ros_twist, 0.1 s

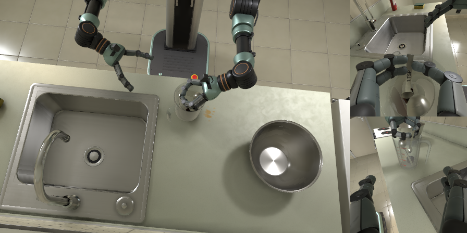R 548 -142 301, 38 86 -34, 92 -40 0, 126, tips 0 -75 145, 12 74 146, -12 73 147. L 645 24 323, 25 -85 -47, -97 -18 -19, 6, tips 0 14 130, 12 -9 130, -12 -9 130. Camera 1047 2 1284, -32 1 -95, -9 100 4

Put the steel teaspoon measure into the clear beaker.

right_twist: {linear: {x: 0.000, y: 0.000, z: 0.000}, angular: {x: 0.00, y: 0.00, z: 0.00}}
right_gripper: {position: 0.126}
right_thumb: {thumb_x: 0.000, thumb_y: 0.000, thumb_z: 0.000}
right_index: {index_x: 0.000, index_y: 0.000, index_z: 0.000}
right_middle: {middle_x: 0.000, middle_y: 0.000, middle_z: 0.000}
left_twist: {linear: {x: 0.002, y: -0.002, z: 0.007}, angular: {x: 0.00, y: 0.00, z: 0.00}}
left_gripper: {position: 0.000}
left_thumb: {thumb_x: 0.000, thumb_y: 0.015, thumb_z: 0.009}
left_index: {index_x: 0.000, index_y: -0.022, index_z: 0.006}
left_middle: {middle_x: 0.000, middle_y: -0.004, middle_z: 0.010}
